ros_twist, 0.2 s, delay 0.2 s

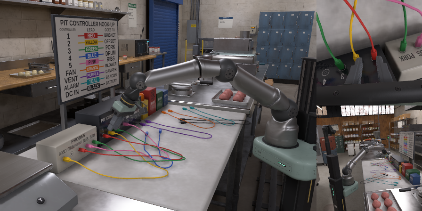R 814 -164 83, 43 -24 -87, 76 62 20, 27. Camera 1083 930 478, -38 -89 -26, -92 39 1

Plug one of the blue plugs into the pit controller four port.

twist: {linear: {x: -0.092, y: -0.033, z: -0.001}, angular: {x: 0.02, y: 0.11, z: -0.65}}
gripper: {position: 0.027}
